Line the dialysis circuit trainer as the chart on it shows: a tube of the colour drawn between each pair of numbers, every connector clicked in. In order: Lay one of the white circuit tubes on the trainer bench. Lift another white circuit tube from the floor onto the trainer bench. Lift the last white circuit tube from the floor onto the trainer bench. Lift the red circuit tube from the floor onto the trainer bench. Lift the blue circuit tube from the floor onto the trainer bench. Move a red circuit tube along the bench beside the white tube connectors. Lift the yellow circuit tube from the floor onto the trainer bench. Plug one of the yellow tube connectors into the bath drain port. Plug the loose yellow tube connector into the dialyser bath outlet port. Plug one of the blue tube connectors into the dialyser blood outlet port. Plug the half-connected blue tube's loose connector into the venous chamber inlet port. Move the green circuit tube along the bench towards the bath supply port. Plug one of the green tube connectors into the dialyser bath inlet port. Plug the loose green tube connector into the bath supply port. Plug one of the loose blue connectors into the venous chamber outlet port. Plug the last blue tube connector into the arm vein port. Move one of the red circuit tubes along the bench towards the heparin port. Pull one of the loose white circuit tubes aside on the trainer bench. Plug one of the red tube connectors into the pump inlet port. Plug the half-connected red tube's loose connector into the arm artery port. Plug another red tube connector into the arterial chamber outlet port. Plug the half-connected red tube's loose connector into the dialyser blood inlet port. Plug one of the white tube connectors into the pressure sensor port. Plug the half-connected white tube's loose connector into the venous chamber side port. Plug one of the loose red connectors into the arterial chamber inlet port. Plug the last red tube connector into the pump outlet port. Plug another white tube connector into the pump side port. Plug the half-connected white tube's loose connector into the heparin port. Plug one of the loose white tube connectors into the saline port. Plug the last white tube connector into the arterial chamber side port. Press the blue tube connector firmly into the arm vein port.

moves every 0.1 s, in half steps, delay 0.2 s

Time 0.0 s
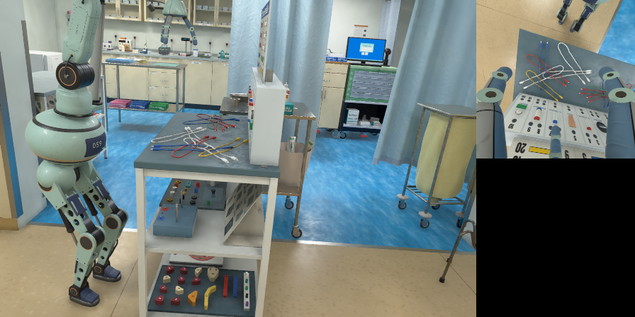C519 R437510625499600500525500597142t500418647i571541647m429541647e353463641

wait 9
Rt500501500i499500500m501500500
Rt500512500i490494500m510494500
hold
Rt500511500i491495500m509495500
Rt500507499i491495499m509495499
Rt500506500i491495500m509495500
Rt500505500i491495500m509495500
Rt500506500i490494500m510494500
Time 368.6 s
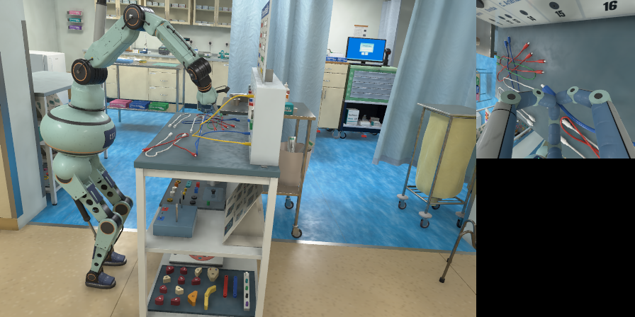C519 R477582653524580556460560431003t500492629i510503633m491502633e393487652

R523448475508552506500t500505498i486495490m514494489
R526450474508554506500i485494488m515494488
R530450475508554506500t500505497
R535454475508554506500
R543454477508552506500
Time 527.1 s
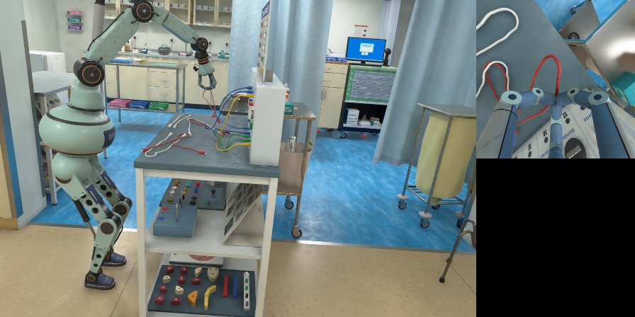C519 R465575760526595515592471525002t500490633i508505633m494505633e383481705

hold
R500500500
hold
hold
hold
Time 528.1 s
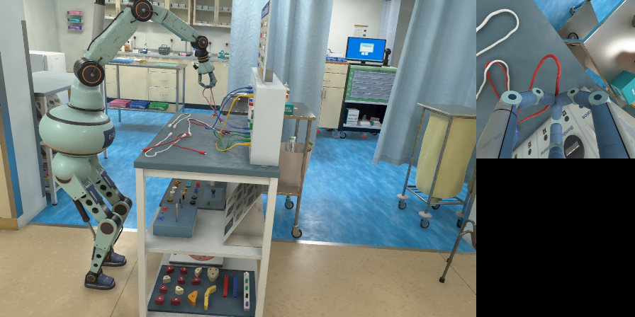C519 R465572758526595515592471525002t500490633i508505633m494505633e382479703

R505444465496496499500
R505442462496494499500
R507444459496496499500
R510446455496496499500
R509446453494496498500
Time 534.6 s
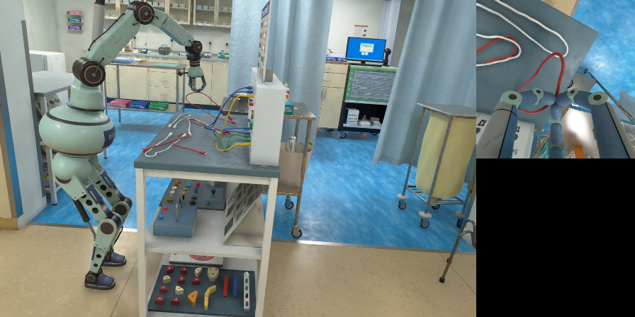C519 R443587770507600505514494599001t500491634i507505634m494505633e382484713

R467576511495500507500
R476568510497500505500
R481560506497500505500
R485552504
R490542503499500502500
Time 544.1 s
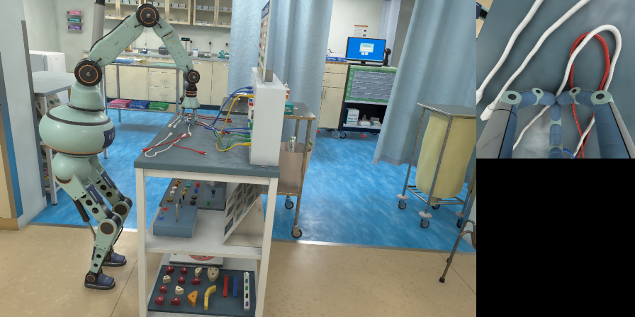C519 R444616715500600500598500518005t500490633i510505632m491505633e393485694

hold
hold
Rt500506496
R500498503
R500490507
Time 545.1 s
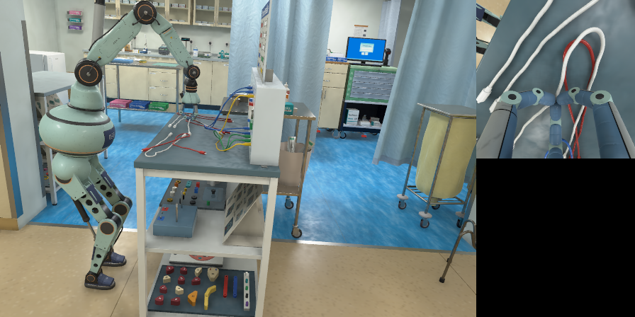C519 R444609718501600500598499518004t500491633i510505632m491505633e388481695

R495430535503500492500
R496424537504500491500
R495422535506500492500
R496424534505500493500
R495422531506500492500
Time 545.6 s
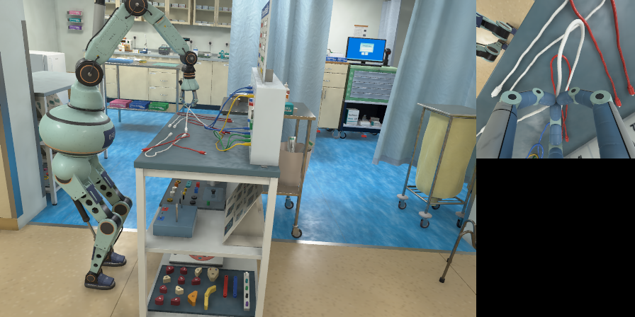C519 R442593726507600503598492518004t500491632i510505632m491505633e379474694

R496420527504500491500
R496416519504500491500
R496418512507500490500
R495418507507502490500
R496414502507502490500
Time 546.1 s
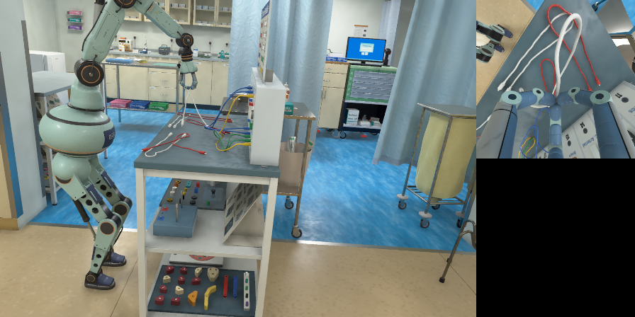C519 R441569734517598508597482517004t500491632i510505632m491505633e364466689

R497416500505502489500
R497416498505502489500i492496494
R496416495504502491500
R496416492505504493500
R497418490503504495500
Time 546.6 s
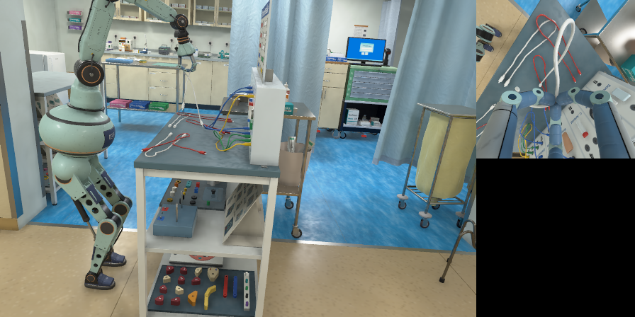C519 R441548735526596513595472514004t500491632i509505632m491505633e354462683

R498416489502502497500
R496418488502502497500
R494418484502504497500
R493418483500504497500
R492420480500504497500
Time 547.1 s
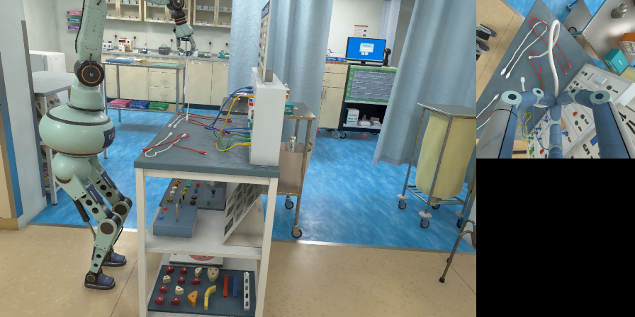C519 R440523732531594515594467510004t500491632i509504632m492505633e345460677

R491428479502504497500
R492436477502504497500
R492446480
R495456487500502497500
R497470490
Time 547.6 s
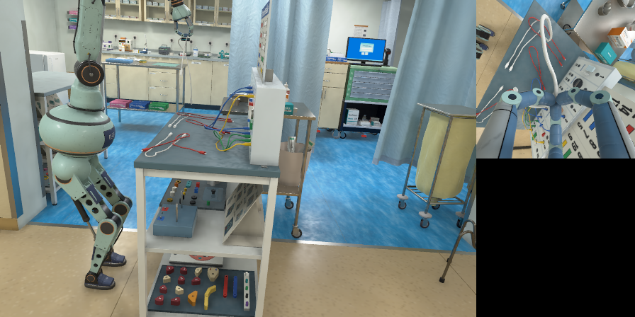C519 R438504726535593515593464506004t500491632i509504632m492505633e340459675

R497482493500502500500
R500492497
hold
R500500500
hold
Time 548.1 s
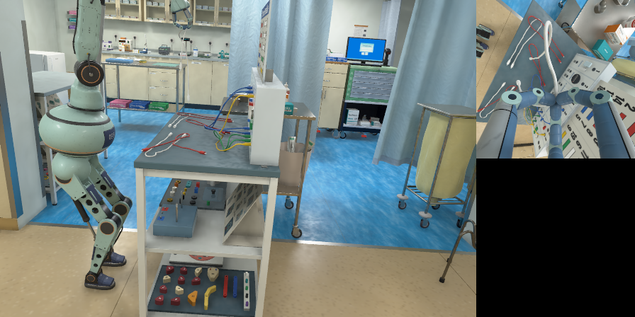C519 R437498724536592515593463505004t500491632i509504632m492505633e340459674

hold
hold
hold
hold
hold
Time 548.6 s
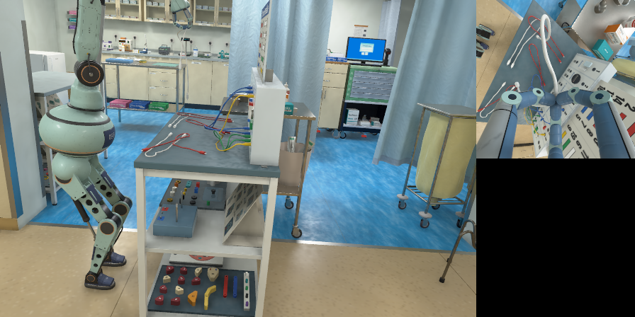C519 R437498724536592515593463505004t500491632i509504632m492505633e340459674

hold
hold
hold
hold
R501500498
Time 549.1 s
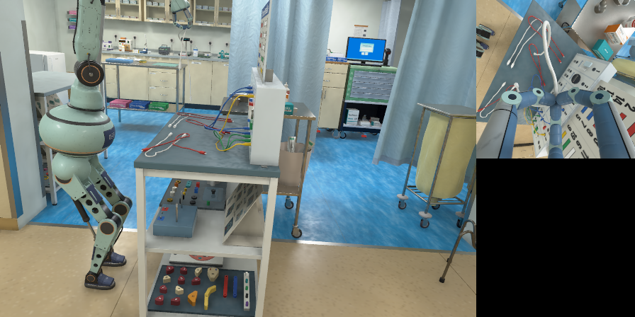C519 R437498724536592515593463505004t500491632i509504632m492505633e340459674

R500500493
R499500484498500499500
R497498476498502499500
R496498470498502499500
R496498460498502499500
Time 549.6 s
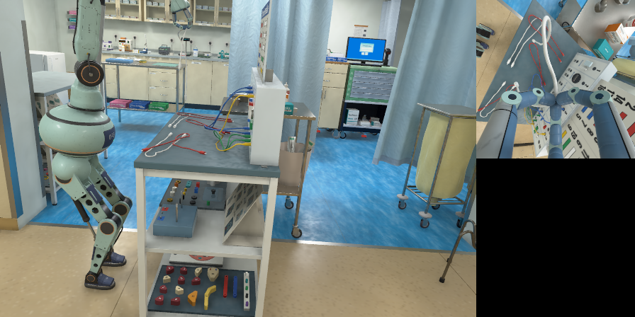C519 R437498722536592515593463505004t500491632i509504632m492505633e339459674

R495498452496502499500
R495498445496504499500
R495498438494504498500
R494498429494504498500
R493498424493504500500
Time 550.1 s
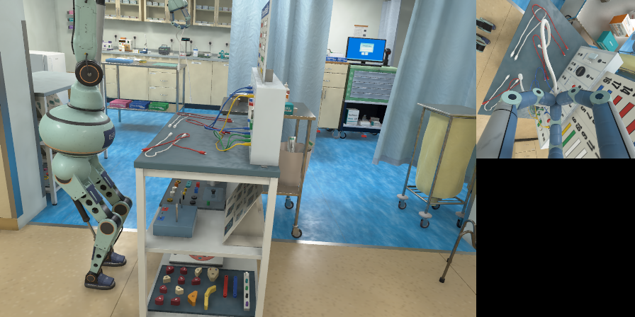C519 R436497709537592511592462504003t500491632i509504632m492505633e332459672

R493500419491506499500
R496502419491506499500
R495502418491504499500
R496504419490502500500
R497506417490502500500
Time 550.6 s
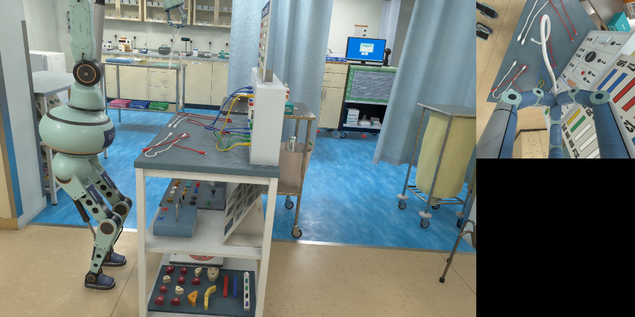C519 R435497690539592505592461503003t500491632i509504632m492505633e326458673

R498508420490504500500
R497514422490504500500
R498524423492502501500
R499540436492502501500
R500556448
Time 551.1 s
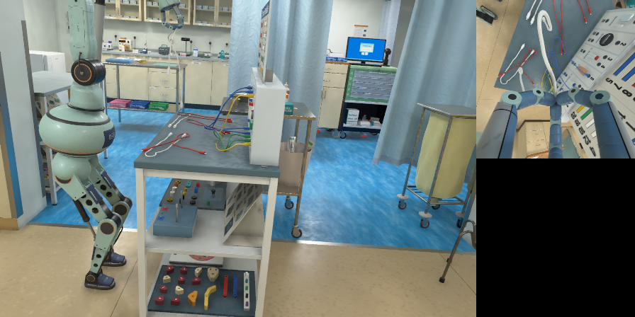C519 R434500665539592497592461504003t500491632i509504632m492505633e325459679

R499568477
R500576503
R503576524500500503500
R502572538504500505500
R502566548505500506500
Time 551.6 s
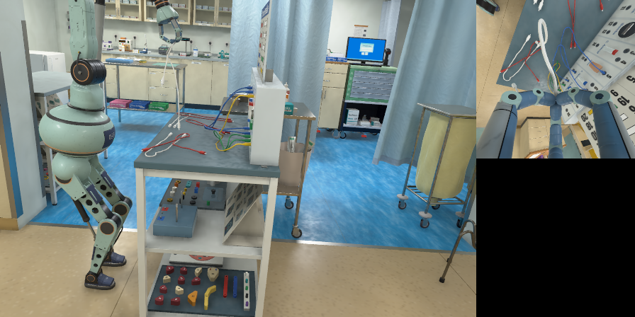C519 R434515658538592494592462504003t500491632i509504632m492505633e325459680

R502560556507498505500
R502556560505498506500
R503556561507498507500
R504554560507500507500
R503556558506500509500
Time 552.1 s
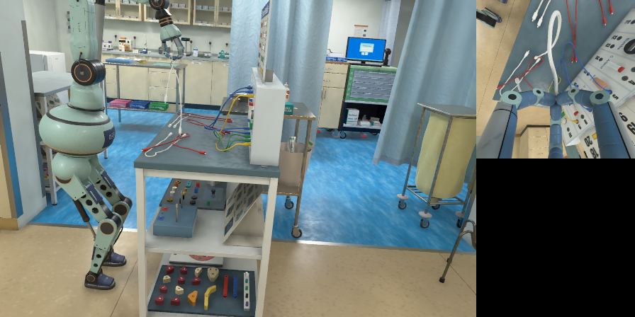C519 R434534673533594498594467504003t500491632i509504632m492505633e329458676

R504558557505498513500
R505560555505498513500
R505562555502500514500
R503562551502500514500
R504564550502500514500
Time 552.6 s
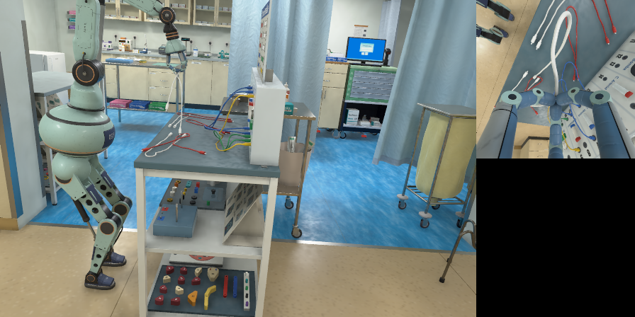C519 R435548687524597502597476503003t500491632i509504632m492505633e338459676

R505566548502500514500
R505570545500498514500
R504568542498498513500
R503568544499500512500
R505568545500500510500
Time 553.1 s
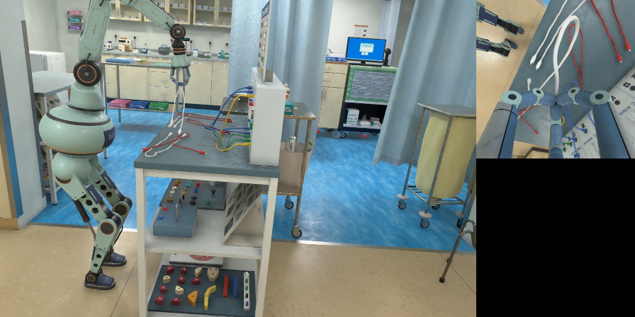C519 R436568701509600501600491503003t500491632i509504632m492505633e359463681

R504568547500500507500
R504568547499500504500
R504568547500500503500
R504566547500500503500
R503570544t500506496
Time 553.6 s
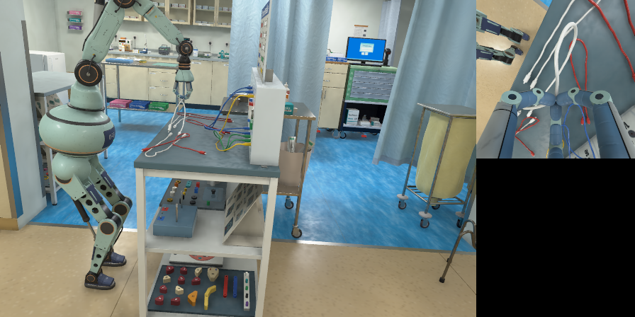C519 R436587713501600500600499503003t500491632i509505632m492505633e374470689

R502568538
R501564530
R501554523
R501548516
R502540511
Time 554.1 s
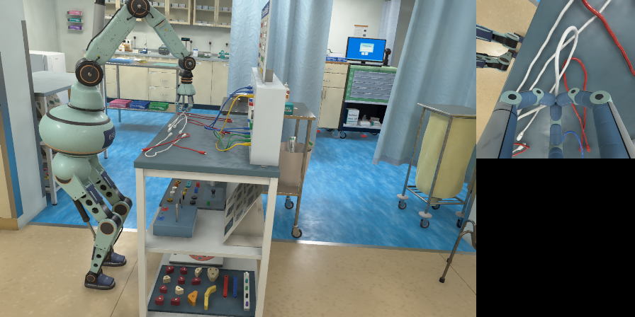C519 R437605724500600500600500503003t500491632i508505632m492505633e385479697

R501530506
R500520503
R499512502
R500504500
R500500500
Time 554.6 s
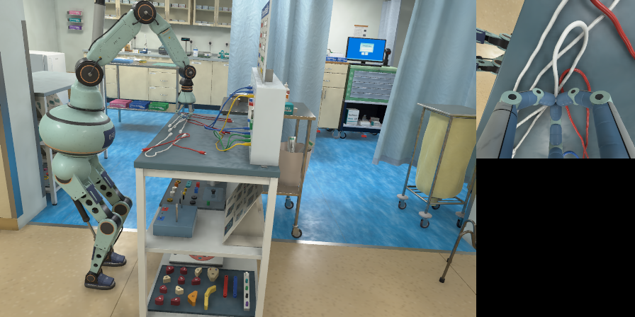C519 R437613726500600500600500503003t500491632i508505631m492505633e389483699

hold
hold
hold
hold
hold
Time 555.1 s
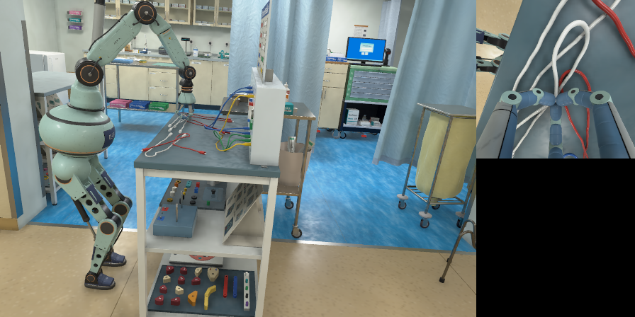C519 R437614726500600500600500503003t500491632i508505631m492505633e389483699

hold
hold
hold
hold
Rt500494503i497498500m503498500
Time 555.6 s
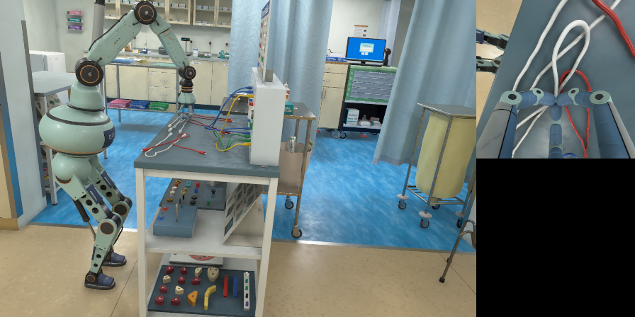C519 R437614726500600500600500503003t500491632i508505631m492505633e389483699

Ri505503503m495503503
Rm495503503
Rt500495501i505503503m495503503
Rt500495501i505503503m494503503
Rt500495501i505503503m494503503
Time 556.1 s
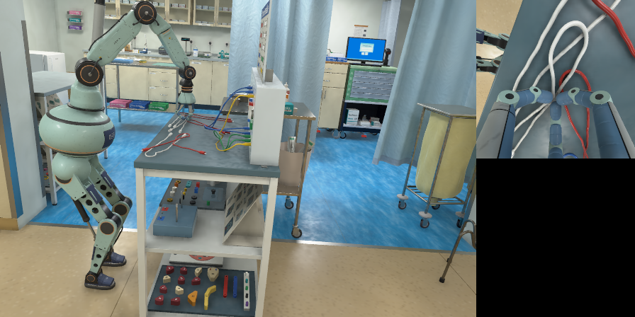C519 R437614726500600500600500503010t500486635i510506633m490506635e389483699

Rt500495501i505503503m494503503
Rt500495501i506503503m494503503
Rt500496501i506503503m494503503
Rt500496500i506503502m494503502
Rt500496499i506504502m494504502
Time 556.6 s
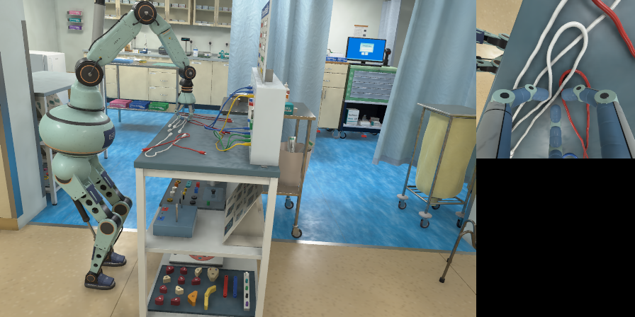C519 R437614726500600500600500503027t500478637i518510638m481511639e389483699

Rt500496499i506504502m494504502
Rm494504502
R500492500i503502502
R500476500t500499502i502501502m497502502
R500456500t500498503i502501501m498501501
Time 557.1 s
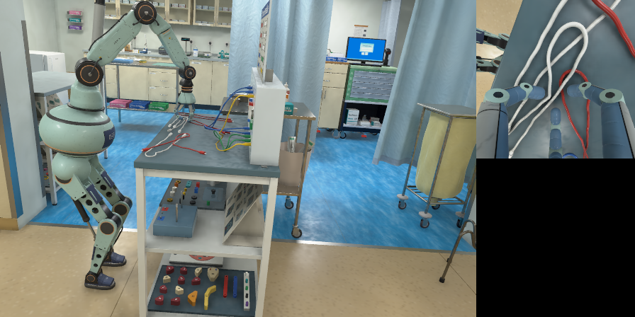C519 R437614726500600500600500503042t500473636i526515641m474515642e389483699

R500438500t500498504i502501502m498501502
R500436500t500498503i502501501m498501501
R500450500t500497503i502501501m498501501
R500470500t500497503i502501501m498501501
R500488500t500497503
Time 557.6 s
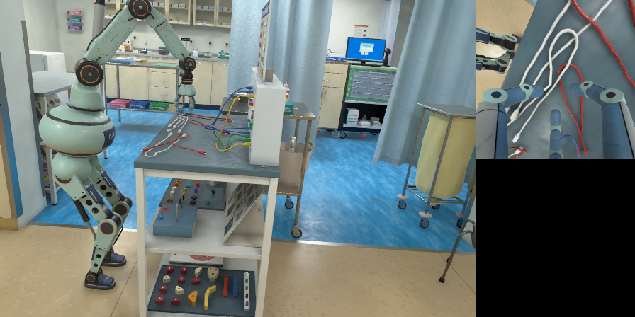C519 R437600726501600500600499503050t500470640i529517643m469518644e381476696

Rt500496503i502501501m498501501
R500500500t500496503i502501501m498501501
Rt500496502i502501501m498501501
R505494496t500500495i495497488m506497487
R514484490t500505490i495497488m506497487
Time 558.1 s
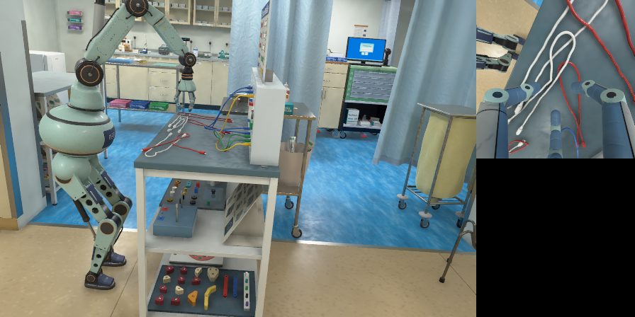C519 R437597726500600500600500503059t500463645i532518645m467519646e380476695

R526480481499494502500t500506488i495497489m506497488
R539486473493482503500t500507492i494496496m507496496
R546492469488468504500t500505496i491495499m508495499
R548496470485456504500t500504499i491495500m510494500
R544498472484448506500t500505500i496498500m505497500
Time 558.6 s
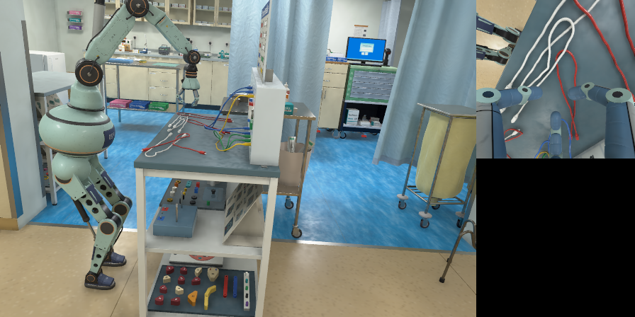C519 R445594720499600496599502516038t500472633i522513633m477513633e383477694

R539500473481446506500t500506500i497498500m504498500
R537502475481444506500t500506500
R536502477482444504500
R533502477482444504500
R531504480479444505500t500503498i494497497m506496497
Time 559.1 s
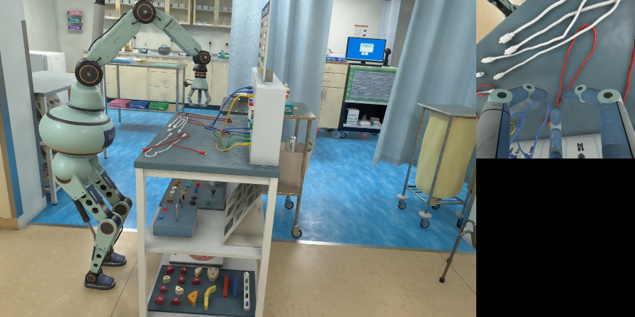C519 R456594713500598479578513561024t500479633i516509633m484510633e390483697

R531504480480446503500t500502500i499500500m500499500
R531504480482446504500t500503498i495497497m505497497
R529504479481444506500t500501501i502501501m498501501
R529506479481444506500
R528506481482444504500i503502502
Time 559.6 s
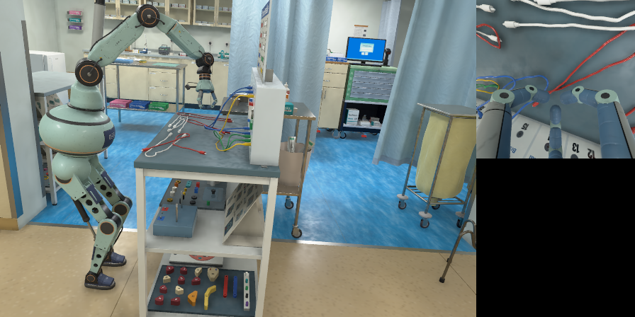C519 R465594707509593465536530588016t500482632i513507631m487507631e393487699

R528508478482444504500m498501501
R528508478482444504500
R531508478482444504500
R532510476482444504500
R533512474481444506500
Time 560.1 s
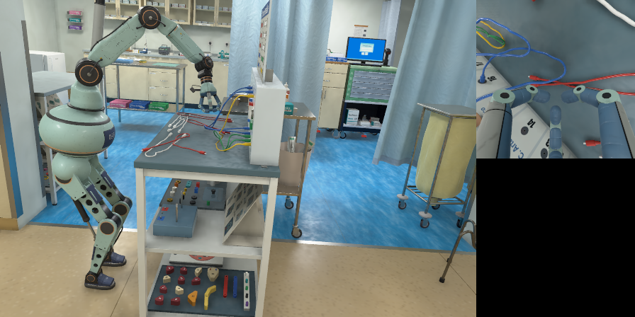C519 R472596701523588459491544590020t500482633i515509633m484509633e394488699

R535514475482446504500
R536518474482448504500
R533520474485452504500
R531524478488460504500
R525526479492472501500
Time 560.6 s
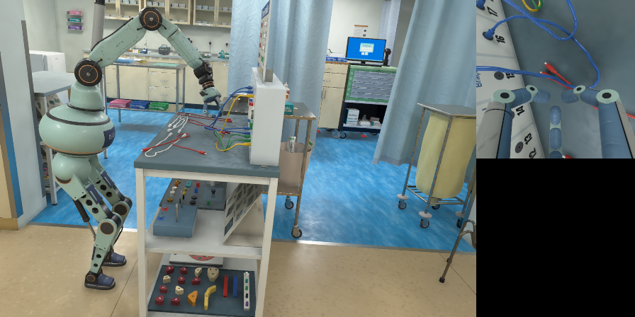C519 R482600695539584461448555565020t500482633i516509633m484509633e397490696

R519526484496486499500
R511520491498494499500
R504510498
R500502500
R500500500
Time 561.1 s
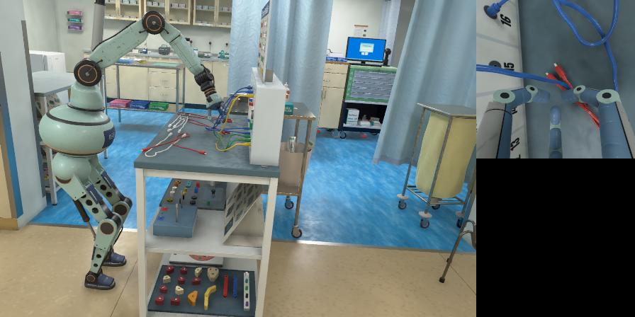C519 R488606691544582464436557551020t500482633i516509633m484509633e401493694

hold
Rt500508504i492495502m508496502
hold
Rm508496501
Rt500502502i497499503m503498503
Rt500500502i501500504m500500504
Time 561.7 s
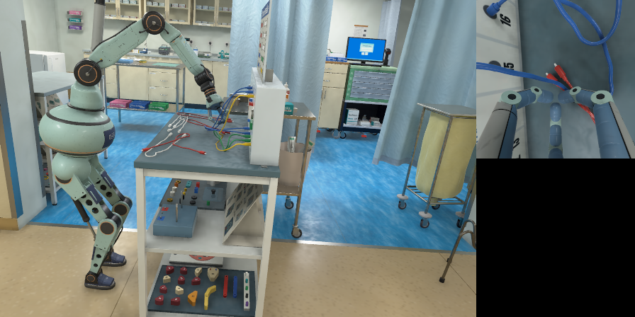C519 R488606691545582464436557552005t500489637i509505635m491506635e401493694

Ri502501505m498501505
Rt500499502i503502505m497502505
Ri504502505m496502505
Ri504503505m496502505
Rt500499501i505503505m495502505
Rt500498502m496502503
Rt500497503
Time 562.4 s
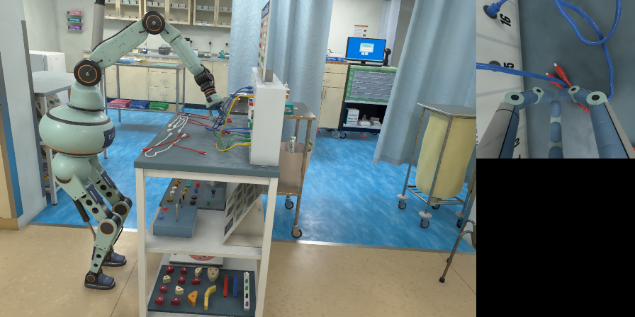C519 R488606691545582464436557552013t500488640i514508644m486508644e401493694

Rt500496504
Rt500495504
R503502502t500496503
R509504504500502500500t500497502
R514510505500504500500
R515516506500504500500
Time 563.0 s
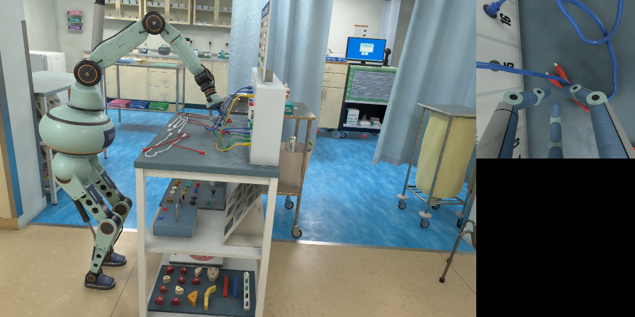C519 R488606691545582464436557552021t500482646i516509646m483509646e401494694

R513520506500504500500
R508520503
R502518501
R500512500
R502508501
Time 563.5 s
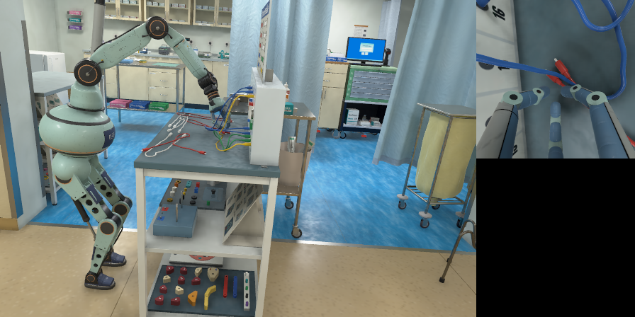C519 R491611692543582463438557554022t500481646i516509646m483509646e405499696

R503504502
R505502506
R507500507
R510500510
R512500514
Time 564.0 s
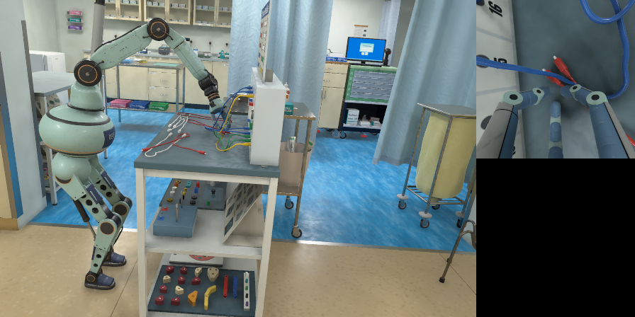C519 R492612693543582463438557554022t500481646i517508646m483509646e405500696

R513500516
R516500516
R514500515
R511500513
R505496506
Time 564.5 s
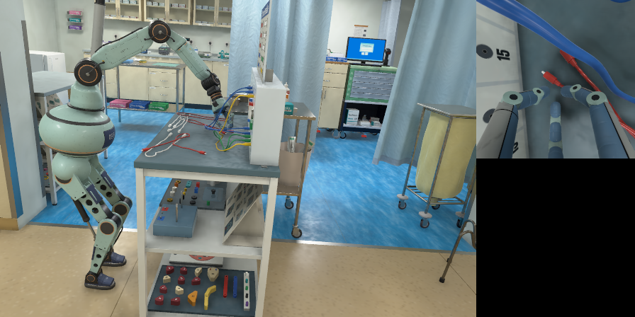C519 R496612697543582463438557554022t500481646i516509646m483509646e407503699

R503490502
R498482499500496500500
R492476497500490500500
R486474495500484500500
R480478493500480500500
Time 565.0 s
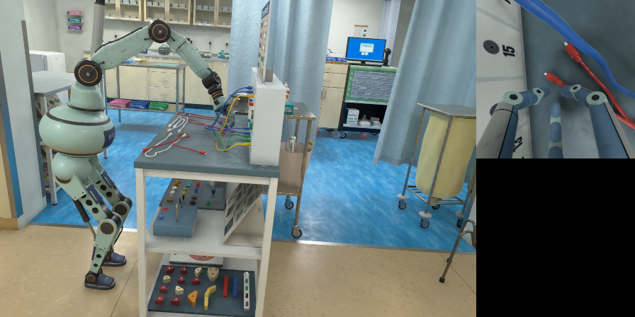C519 R496609698545582464436557551022t500481646i516509646m483509646e405501698

R481486492500482500500
R485492494500488500500
R491498496500494500500
hold
hold
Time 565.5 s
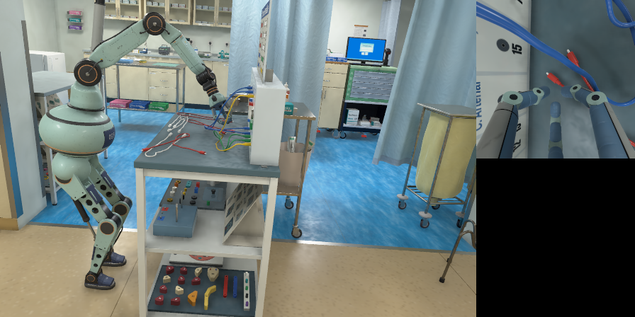C519 R492605697549582470430557543022t500481646i516509646m483509646e401494695

Rt500497501i500500499m501500499
R505500496t500488495i500500486m501500486
R511502491t500489489
R519508484t500490486
R524512480500498500500t500497490
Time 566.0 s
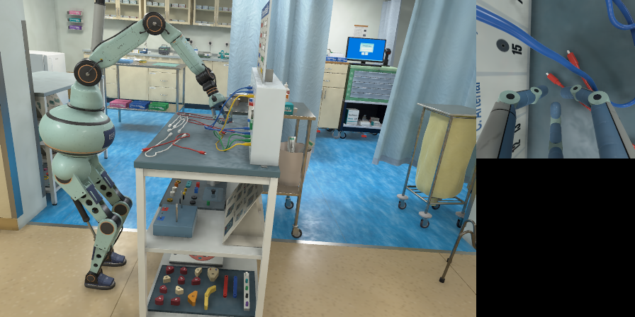C519 R493605696549582470430557543024t500473642i514508636m486508636e401495695

R523520482t500502495
R519526484t500504499
R513530489t500507500
R506526495500498500500t500507500
R501524498t500508500
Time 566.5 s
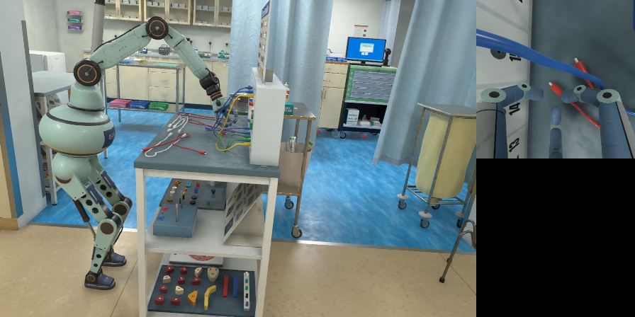C519 R498611691549582471430557542026t500473633i516509632m484509632e406500693

R501520498t500502499i498499499m502499499
R501516498t500505497i492496495m508495495
R500512500t500502499i497499499m503498499
Rt500506497i493497496m506496496
Rt500500502i505503503m495503503
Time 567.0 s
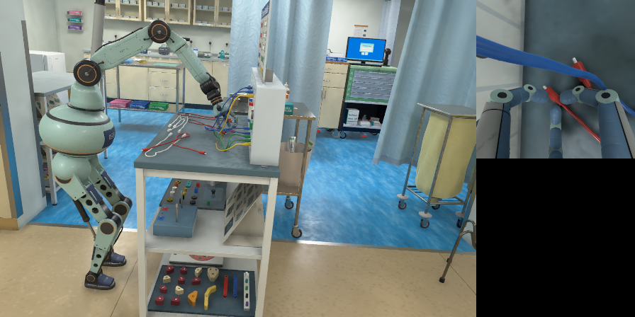C519 R498616691549582471429557541014t500482631i512506630m489506630e408503693

Ri506504504
Ri508505504
Ri506504503
Rt500505500i497499501m503498501
R500504500t500506500
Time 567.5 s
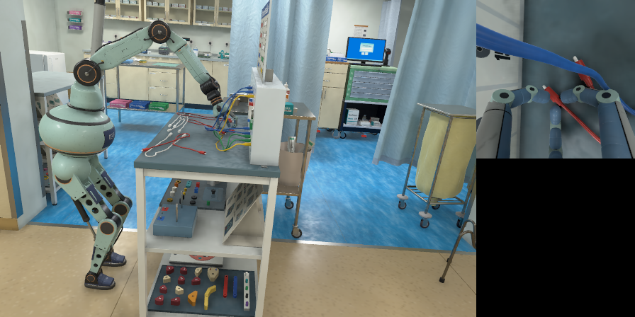C519 R498616691549582471429557541021t500482633i517509633m485509632e408503693

R500506500i495498500m504498500
Rt500504500i494498499m505497499
R500508500t500499500i495498499m505498499
Ri495498500m505498500
Ri498499500m500501500
